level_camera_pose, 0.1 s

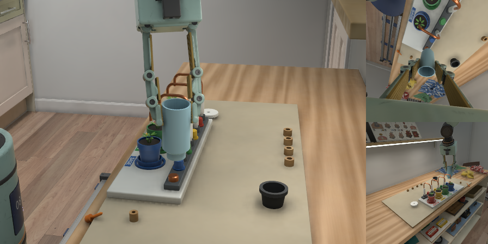R -16 367 970, 7 92 -37, 99 -1 17, 53. Base. Camera 1412, 0 37 93, 100 1 0
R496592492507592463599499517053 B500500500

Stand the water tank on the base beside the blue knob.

R494595492509589455598500518045
